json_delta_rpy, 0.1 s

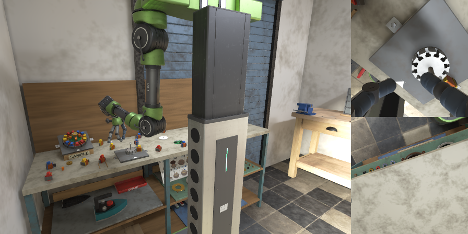R 268 -480 252, 0 0 -100, 25 97 0, 126, tips 0 -75 146, 12 74 147, -12 74 147. L 414 299 123, -11 -7 -99, 66 -75 -2, 66, tips 0 21 145, 12 -102 129, -12 -22 147. Base. Camera -714 556 519, 84 -48 -23, -50 -87 -1

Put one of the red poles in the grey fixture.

{"left": {"position": {"x": -1.0, "y": 24.4, "z": -2.0}, "rotation": {"roll": 3.8, "pitch": -1.7, "yaw": -3.5}, "index": {"index_x": 0.0, "index_y": -1.5, "index_z": -1.4}}}
